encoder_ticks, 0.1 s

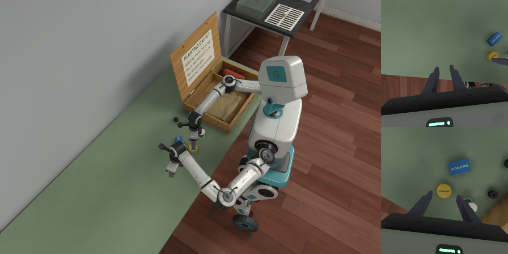R joints 91 -8 -99 65 -85 82 56, 462 99 80, 0 0 -100, 28 -96 0, 79. L joints 113 70 -97 98 -84 97 28, 466 406 242, 15 1 -99, 1 -100 -1, 34. Torso joints 350. Base. Camera 132 1017 1621, 21 -54 -81, -93 -36 0
3088,1958,919,2790,1084,2981,2686,79,3338,2847,949,3165,1088,3150,2372,34,350,0,0,2048

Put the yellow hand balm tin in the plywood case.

3081,1956,915,2784,1081,2976,2684,79,3338,2847,949,3164,1088,3150,2371,34,349,0,0,2048
